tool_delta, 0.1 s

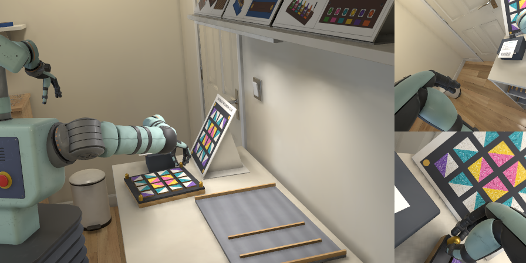R -119 674 1790, 0 100 -1, 93 0 36, 14, tips 12 24 104, 18 51 106, 4 52 105. L -547 338 1646, 0 100 0, -24 -1 -97, 81, tips 13 10 103, 18 -89 104, 3 -90 105. Base. Camera 717, -2 29 96, 100 8 0

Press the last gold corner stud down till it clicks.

R500500500500500500504t500500500i500504499m500501500 L500500500 B500500500
